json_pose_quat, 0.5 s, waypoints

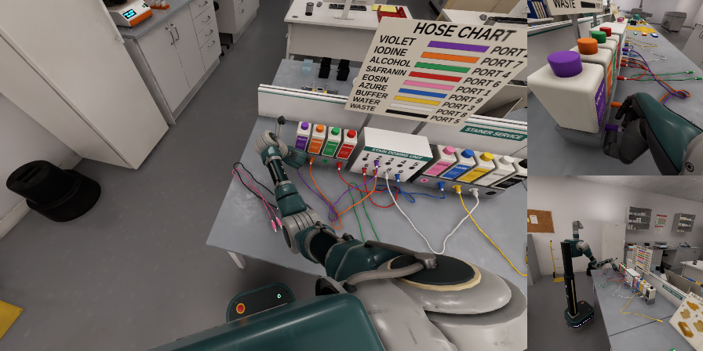R 593 -301 869, 42 -32 -85, -62 -79 0, 13, tips 18 27 107, 17 67 108, 7 43 74, -10 40 66, -21 39 60. Base. Head -15 56. Camera 123 -21 1514, 54 -14 -83, -26 -97 0
{"arm": {"position": [0.593, -0.301, 0.869], "rotation": [0.087, 0.909, -0.314, 0.260], "gripper": 0.013, "thumb": [0.018, 0.027, 0.107], "index": [0.017, 0.067, 0.108], "middle": [0.007, 0.043, 0.074], "ring": [-0.010, 0.040, 0.066], "little": [-0.021, 0.039, 0.060]}, "base": [0.000, 0.000, 0.000], "head": [-0.262, 0.978]}

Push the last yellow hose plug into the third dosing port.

{"arm": {"position": [0.552, -0.279, 0.945], "rotation": [0.087, 0.909, -0.314, 0.259], "gripper": 0.012, "index": [0.018, 0.066, 0.108]}}
